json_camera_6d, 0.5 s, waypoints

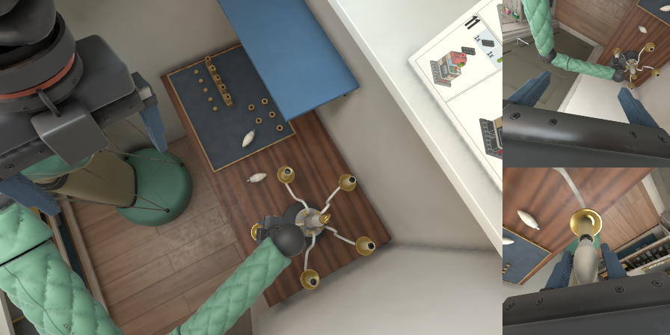R 33 215 920, -30 13 94, -11 98 -17, 46. L -151 1 288, -5 51 86, 77 -53 36, 110. Base. Camera 1215, 2 -24 -97
{"right": {"position": [0.033, 0.215, 0.920], "rotation": [0.946, 0.156, 0.284, -0.110, 0.979, -0.169], "gripper": 0.046}, "left": {"position": [-0.151, 0.001, 0.288], "rotation": [-0.642, -0.675, 0.363, 0.765, -0.535, 0.359], "gripper": 0.110}, "base": [0.000, 0.000, 0.000]}

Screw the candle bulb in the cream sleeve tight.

{"right": {"position": [0.032, 0.217, 0.922], "rotation": [0.805, -0.575, 0.144, 0.593, 0.784, -0.182], "gripper": 0.029}, "left": {"position": [-0.153, 0.002, 0.287], "rotation": [-0.642, -0.675, 0.364, 0.765, -0.535, 0.359], "gripper": 0.110}, "base": [0.000, 0.000, 0.000]}
